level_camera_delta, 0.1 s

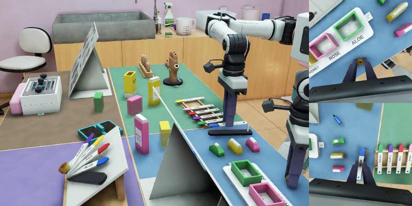R 241 470 929, 0 100 0, -14 0 99, 17. L 354 507 669, 0 100 0, 23 0 97, 25. Base. Camera 1342, 0 40 92, 100 1 0

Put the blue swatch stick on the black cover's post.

R503501500500501500483 L500500500500500500475 B500500500
